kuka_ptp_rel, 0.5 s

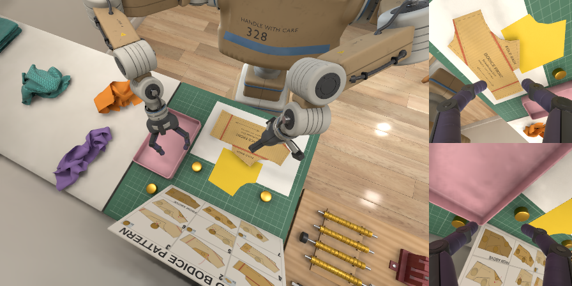R joints 114 42 -107 98 -63 2 31, 518 -257 881, 37 19 -91, -44 90 0, 64, tips 0 -42 147, 0 39 147. L joints 121 -7 -115 57 -70 51 -58, 440 21 934, -14 -23 -96, 80 -60 3, 52, tips 0 40 146, 0 -28 147. Torso joints 385. Base. Camera 682 -25 1522, -31 -15 -94, -25 97 -7

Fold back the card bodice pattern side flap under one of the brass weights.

R: PTP_REL {A1 -4.20, A2 -4.31, A3 -2.43, A4 -18.75, A5 4.29, A6 5.35, A7 -12.79}
R: GRIP(62.0)
R: SET_thumb({thumb_x 0.0, thumb_y 7.3, thumb_z -0.6})
R: SET_index({index_x 0.0, index_y 4.9, index_z 0.2})
L: PTP_REL {A1 -8.46, A2 -0.69, A3 1.15, A4 -11.10, A5 0.83, A6 -2.42, A7 11.83}
L: GRIP(24.1)
L: SET_thumb({thumb_x 0.0, thumb_y -10.9, thumb_z -0.9})
L: SET_index({index_x 0.0, index_y 7.7, index_z -1.9})
